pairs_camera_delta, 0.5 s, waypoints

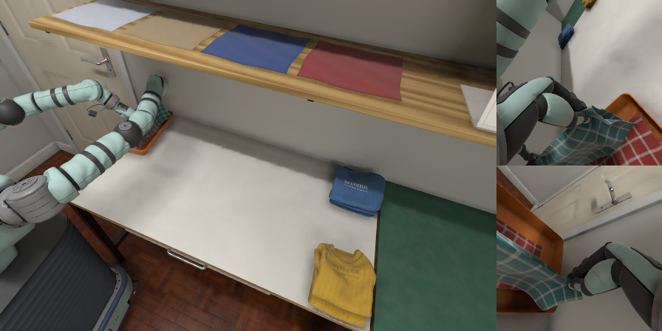R -437 -302 1215, 6 43 90, -72 -61 34, 0, tips 12 33 105, 18 41 105, 4 39 105. L -486 -171 1093, 7 58 81, -99 -8 14, 0, tips 12 -33 105, 18 -42 105, 3 -39 106. Base. Camera 1641, 5 -67 -74

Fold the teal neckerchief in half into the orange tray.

R: position x=-1 y=+1 z=+0 grip=+1 thumb thumb_x=+7 thumb_y=+40 thumb_z=-26 index index_x=-5 index_y=-28 index_z=-17 middle middle_x=+1 middle_y=-14 middle_z=-9 | L: position x=+0 y=+0 z=+0 rotation rx=+0.0 ry=+0.0 rz=-0.1 thumb thumb_x=+7 thumb_y=-42 thumb_z=-28 index index_x=-3 index_y=+27 index_z=-17 middle middle_x=+2 middle_y=+15 middle_z=-9 | base forward=+0 left=+0 turn_left=+0.0
